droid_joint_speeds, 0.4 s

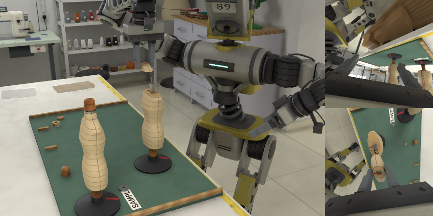R joints 129 30 -93 91 -55 106 5, 389 -112 326, 0 0 -100, 86 -51 0, 33. L joints 92 101 -87 134 -45 68 -63, 265 222 158, 1 -74 -67, 100 1 1, 105. Torso joints 382. Base. Camera 1236 532 613, -77 -52 -38, -56 83 0

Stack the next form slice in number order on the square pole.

[-0.10, -0.37, -0.02, -0.38, -0.07, -0.05, -0.02, 0.73, 0.00, 0.00, 0.00, 0.00, 0.00, 0.00, 0.00, 0.04, 0.000, 0.000, 0.000, 0.000]
